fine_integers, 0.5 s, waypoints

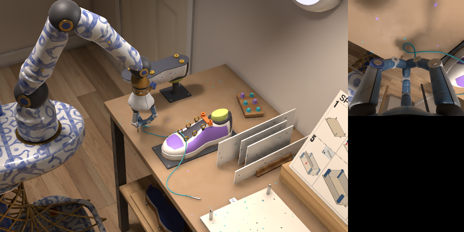R 410 -102 43, -1 1 -100, 15 -99 -1, 0, tips 0 -5 133, 5 4 134, -7 5 134. Base. Camera -128 -1460 1313, 34 69 -65, 90 -43 2
41031,-10193,4302,-31263,-2290,79,0,0,-535,13345,549,359,13394,-745,526,13358,0,0,0

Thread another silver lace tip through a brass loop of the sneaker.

43059,-11949,1053,-31309,-2292,-8,38,0,-36,12745,-250,-143,12493,56,-73,12558,-12,37,0
